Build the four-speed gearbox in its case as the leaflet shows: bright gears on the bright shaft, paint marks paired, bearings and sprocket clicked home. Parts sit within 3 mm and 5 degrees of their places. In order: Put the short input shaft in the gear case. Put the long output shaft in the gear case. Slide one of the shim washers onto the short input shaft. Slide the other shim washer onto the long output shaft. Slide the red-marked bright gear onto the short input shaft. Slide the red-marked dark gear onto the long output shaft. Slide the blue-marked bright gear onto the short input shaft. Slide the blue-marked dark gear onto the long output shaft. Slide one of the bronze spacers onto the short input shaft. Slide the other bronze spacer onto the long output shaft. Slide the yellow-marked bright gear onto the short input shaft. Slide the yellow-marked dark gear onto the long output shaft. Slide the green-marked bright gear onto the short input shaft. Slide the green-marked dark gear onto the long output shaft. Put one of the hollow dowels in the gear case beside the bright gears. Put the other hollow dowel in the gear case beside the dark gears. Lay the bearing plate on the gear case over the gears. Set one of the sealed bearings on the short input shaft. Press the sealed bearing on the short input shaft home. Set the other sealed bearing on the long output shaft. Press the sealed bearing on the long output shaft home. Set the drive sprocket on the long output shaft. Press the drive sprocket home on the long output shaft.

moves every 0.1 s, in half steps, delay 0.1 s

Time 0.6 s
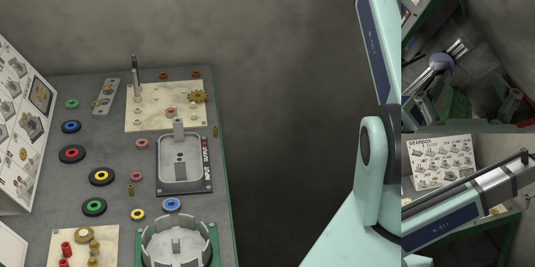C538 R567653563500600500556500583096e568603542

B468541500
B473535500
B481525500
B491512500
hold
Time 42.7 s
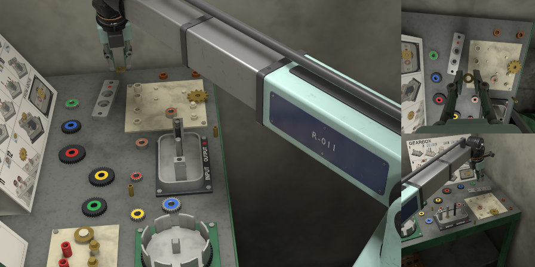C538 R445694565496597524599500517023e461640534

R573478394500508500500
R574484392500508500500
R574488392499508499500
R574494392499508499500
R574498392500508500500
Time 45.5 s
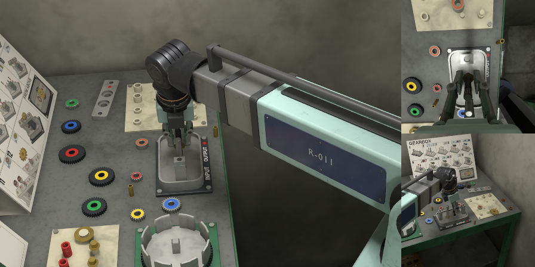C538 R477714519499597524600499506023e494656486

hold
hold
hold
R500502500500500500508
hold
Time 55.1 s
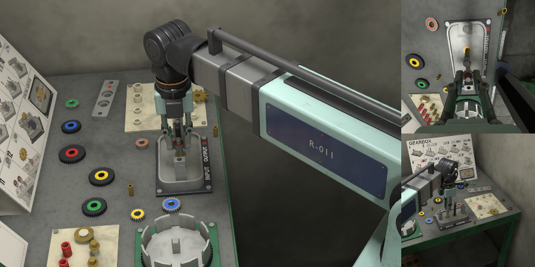C538 R477705507500600500600500505022e494648488

R500560500
R500542500
R501522499
hold
hold
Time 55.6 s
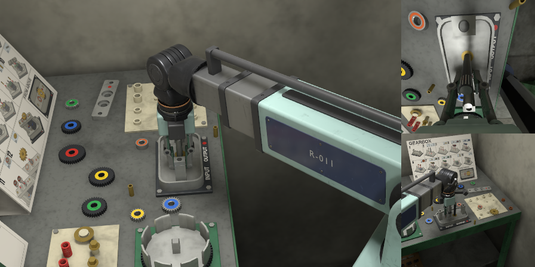C538 R477718507500600500600500505022e494658488

hold
R500502500499500501510
R500502500499500501508
hold
hold
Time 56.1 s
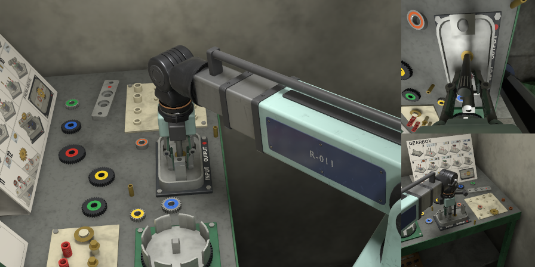C538 R477719507499600500600501505031e494658488

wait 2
R500474500
R500446500
R500414500
R497398500
R490404502
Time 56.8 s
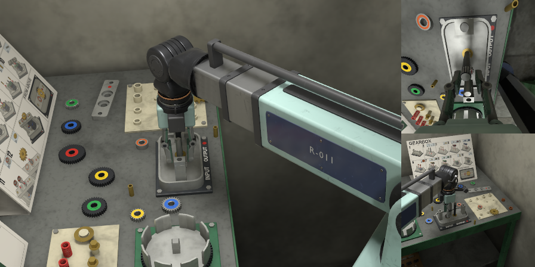C538 R477711507499600500600501505031e494652488

R478422507500500500538
R449448516500502500500
R418468526500504500500
R394484535500506500500
R382494540500508500500
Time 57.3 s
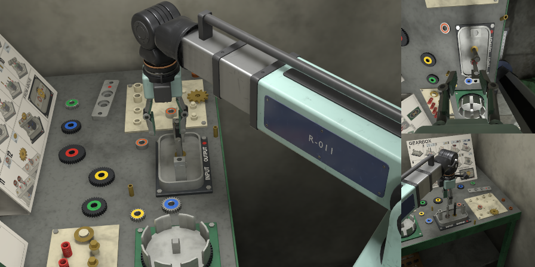C538 R470696509499600500600501504060e487639491

R378504538500508500500
R376512540500508500500
R378522538500508500500
R379528540500508500500
R382538537500508500500
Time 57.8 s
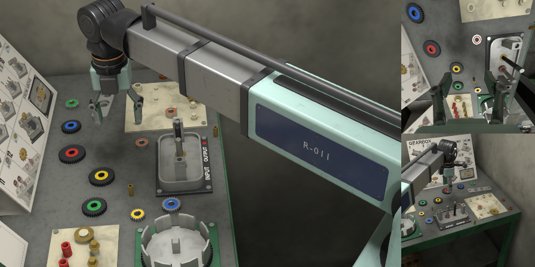C538 R445697517500600500600500499069e463640500

R386550535500508500500
R397568532
R414580528501506501500
R439584521
R462576512
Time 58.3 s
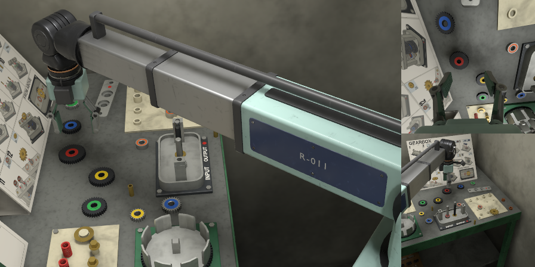C538 R422708525500600500600500493069e441650509

R482552505
hold
hold
hold
hold
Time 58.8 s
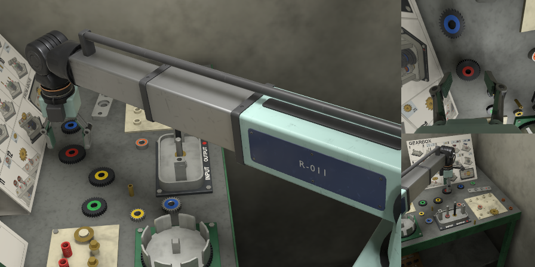C538 R417719526500600500600500492069e436659510

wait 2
R501512499
R501524499
R500534500
R500534500
R500524500
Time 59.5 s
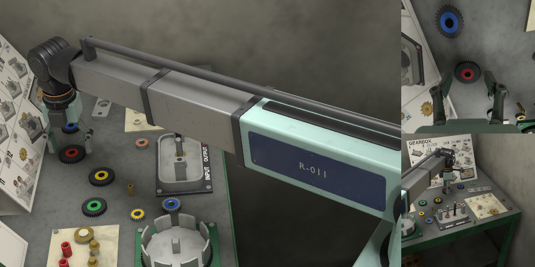C538 R417722526500600500600500492069e436662510

R500512500
hold
hold
R500500500499500499460
R500500500499500499460
R500500500500500500460
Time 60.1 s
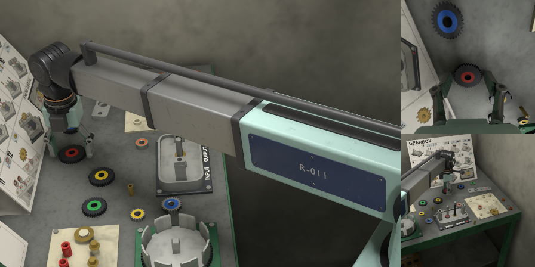C538 R417725526500600500600500492069e436665510

hold
R500500500500500500460
R500500500500500500490
R500500500500500500490
R500500500500500500490
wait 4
R500474500
R504444498
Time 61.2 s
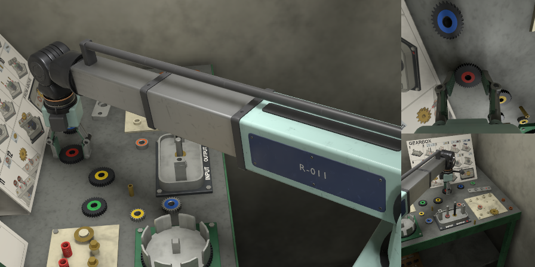C538 R417725526500600500600500492056e436665510

R515408498500504500500
R532388494500510500500
R556386491500516500500
R577394488500522500500
R598412486500528500500
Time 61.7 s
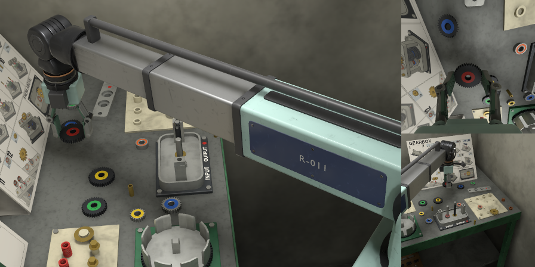C538 R421707525500600500599500488056e441649509

R611428484500532500500
R622446480500534500500
R628458480500534500500
R632470481500534500500
R632480481500536500500
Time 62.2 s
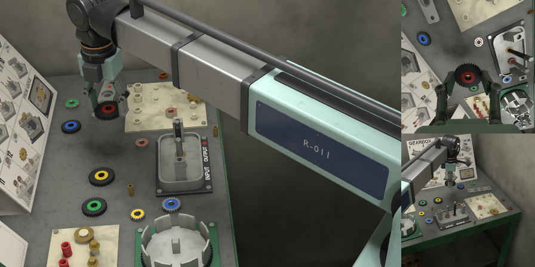C538 R445692522499600500594501466056e463636504

R632494481499536499500
R628506480499536499500
R604520483499528499500
R576530487501518499500
R542524495501510499500
